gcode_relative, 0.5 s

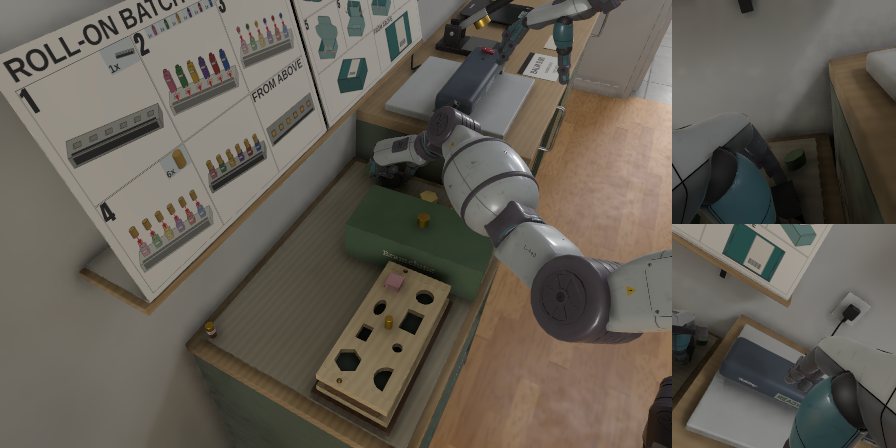R 631 -346 284, 4 0 -100, 100 -2 4, 119, tips 21 -14 152, 30 130 154, 6 130 155. L 828 -104 36, 17 -26 -95, -88 -47 -3, 25, tips 21 -25 153, 23 -87 155, 8 -54 93. Camera 357 695 783, 45 -55 -70, -79 -62 -2

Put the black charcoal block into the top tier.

T2 G91 G1 X-0.1 Y0.1 Z9.8 A0.0 B0.0 C0.0 S8.1
T2 M100 (thumb) 0.3 -6.0 -0.9
T2 M100 (index) 1.1 5.9 -1.9
T2 M100 (middle) 0.2 0.2 -5.3
